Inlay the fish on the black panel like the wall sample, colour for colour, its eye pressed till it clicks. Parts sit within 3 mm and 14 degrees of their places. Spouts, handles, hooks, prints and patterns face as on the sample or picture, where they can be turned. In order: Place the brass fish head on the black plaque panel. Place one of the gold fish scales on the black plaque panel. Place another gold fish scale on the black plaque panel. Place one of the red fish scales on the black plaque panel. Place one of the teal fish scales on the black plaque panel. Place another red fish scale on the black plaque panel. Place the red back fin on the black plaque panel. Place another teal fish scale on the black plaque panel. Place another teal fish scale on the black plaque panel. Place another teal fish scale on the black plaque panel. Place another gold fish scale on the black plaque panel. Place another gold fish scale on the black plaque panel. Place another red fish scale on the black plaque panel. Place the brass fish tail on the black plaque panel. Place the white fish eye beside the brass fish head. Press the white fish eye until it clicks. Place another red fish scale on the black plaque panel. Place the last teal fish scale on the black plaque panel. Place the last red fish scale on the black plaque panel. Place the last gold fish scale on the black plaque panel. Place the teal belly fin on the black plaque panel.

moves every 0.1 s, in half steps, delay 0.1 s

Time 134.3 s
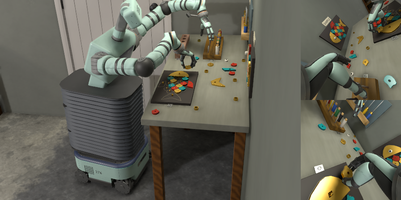C529 R538703703500600500596500529028t512519604i517559605m503561605e478670632 L573683765500600500454500589080t513510603i518411604m503410605e515655838

R456500414500472500500e429532429
R462506427499476502500e438528445
R469514443499480502500
R479516461499486502500
R488514476499492502500
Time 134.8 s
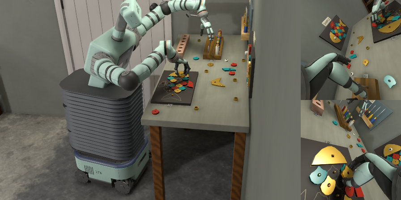C529 R529705686500600500588500547028t512519604i517559605m503561605e464676619 L573683764500600500454500589080t513510603i518411604m503410605e515655838

R494506489
hold
hold
hold
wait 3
R497504501
